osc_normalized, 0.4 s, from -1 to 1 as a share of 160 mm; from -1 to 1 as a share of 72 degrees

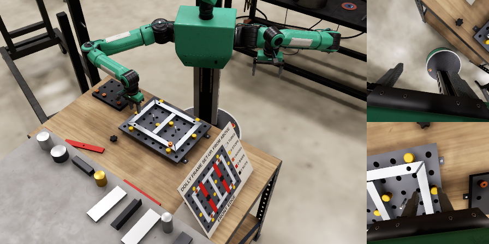R 495 -319 114, 1 0 -100, -46 -89 -1, 42. L 382 334 331, 0 0 -100, 0 -100 0, 110. Base. Camera 1726 176 1411, -67 -13 -74, -16 99 -3

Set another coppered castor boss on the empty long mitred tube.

[-0.353, -0.445, -0.057, 0.000, 0.000, 0.000, 0.24, 0.000, 0.000, 0.000, 0.000, 0.000, 0.000, -1.00, 0.000, 0.000, 0.000]
